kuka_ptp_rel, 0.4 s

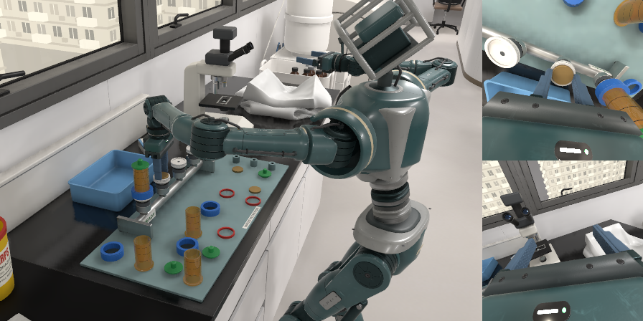R joints 70 103 -69 127 2 -24 -88, 492 -427 1195, 100 1 -1, 1 -100 1, 110. L joints 99 49 -103 76 -82 85 -132, 544 340 982, 0 -1 -100, -39 92 -1, 39. Torso joints 403. Base. Camera -373 1225 1662, 51 -73 -45, -81 -59 3

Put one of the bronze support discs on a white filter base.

L: PTP_REL {A1 0.05, A2 0.00, A3 0.00, A4 0.02, A5 -0.02, A6 0.04, A7 0.02}
L: GRIP(52.1)
